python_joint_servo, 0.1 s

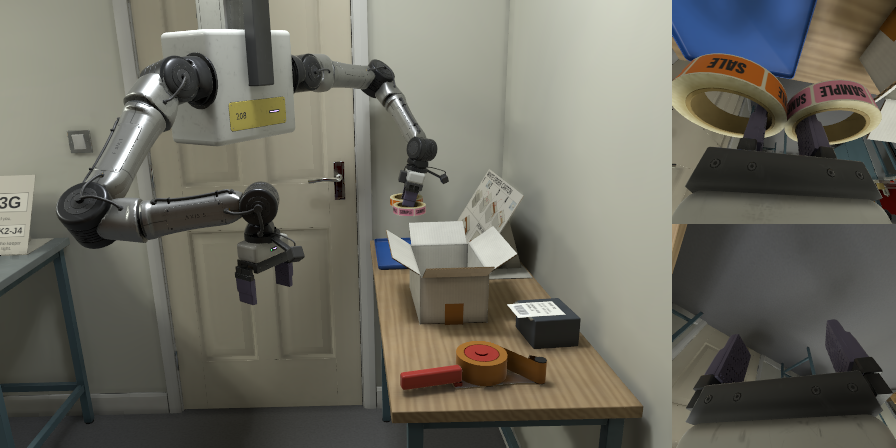R joints 14 52 -30 116 51 -96 39, 393 -332 248, 0 0 -100, 0 -100 0, 94. L joints 5 88 -49 111 85 -59 56, 255 485 225, -21 -15 -97, 57 -82 0, 38. Torso joints 561. Base. Camera 1131 -1082 680, -57 77 -28, 81 59 -4
right.servo_j([0.238, 0.900, -0.529, 2.023, 0.893, -1.674, 0.678])
right.gripper.move(0.094)
left.servo_j([0.092, 1.536, -0.850, 1.943, 1.475, -1.025, 0.970])
left.gripper.move(0.038)
torso.move(0.561)
base.move(0.000, 0.000, 0.000)

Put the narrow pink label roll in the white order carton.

right.servo_j([0.238, 0.899, -0.530, 2.021, 0.893, -1.672, 0.677])
left.servo_j([0.253, 1.372, -0.845, 1.923, 1.403, -1.223, 1.069])
left.gripper.move(0.000)
torso.move(0.562)
